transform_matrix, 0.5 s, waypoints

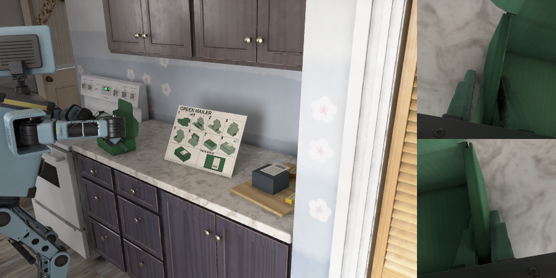R 529 -70 25, 60 -1 -80, -1 -100 0, 10. L 536 146 34, 62 -2 -78, 0 -100 2, 26. Base. Camera -259 -1856 765, 57 74 -35, 78 -62 -3
right matrix: 0.801 -0.006 0.598 0.529 -0.002 -1.000 -0.007 -0.070 0.598 0.004 -0.801 0.025; gripper: 0.010
left matrix: 0.782 0.002 0.624 0.536 0.015 -1.000 -0.016 0.146 0.624 0.022 -0.781 0.034; gripper: 0.026
base: 0.000 0.000 0.000

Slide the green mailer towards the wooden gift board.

right matrix: 0.782 -0.007 0.623 0.532 0.002 -1.000 -0.014 -0.073 0.624 0.012 -0.782 0.008; gripper: 0.008
left matrix: 0.782 0.001 0.623 0.538 0.009 -1.000 -0.009 0.147 0.623 0.013 -0.782 0.031; gripper: 0.002
base: 0.000 0.000 -0.001
